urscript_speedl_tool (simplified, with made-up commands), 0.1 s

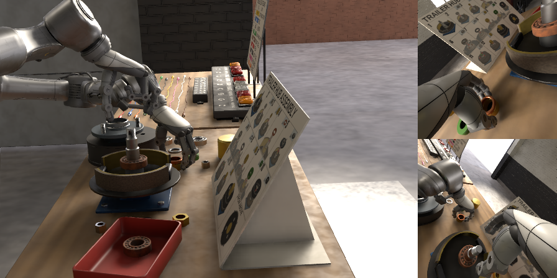R -188 279 1111, 0 100 0, 87 0 50, 75, tips 11 5 134, 26 96 136, 7 97 135, -11 44 71. L -108 467 1291, -1 100 0, -87 0 49, 44, tips 13 -20 134, 26 -80 136, 7 -80 136, -11 -46 61. Base. Camera 487, -1 30 95, 100 4 0

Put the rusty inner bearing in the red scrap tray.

right: speedl(in_tool([-0.009, -0.004, 0.000, 0.00, 0.00, 0.00]), a=5)
right: rq_move(69)
right: set_thumb([0.000, 0.000, 0.000])
right: set_index([0.000, 0.000, 0.000])
right: set_middle([0.000, 0.000, 0.000])
right: set_ring([0.000, 0.000, 0.000])
left: speedl(in_tool([0.006, -0.005, 0.002, 0.00, 0.00, 0.00]), a=5)
left: rq_move(121)
left: set_thumb([0.000, 0.000, 0.000])
left: set_index([0.000, 0.000, 0.000])
left: set_middle([0.000, 0.000, 0.000])
left: set_ring([0.000, 0.010, 0.016])
set_base([0.000, 0.000, 0.00])
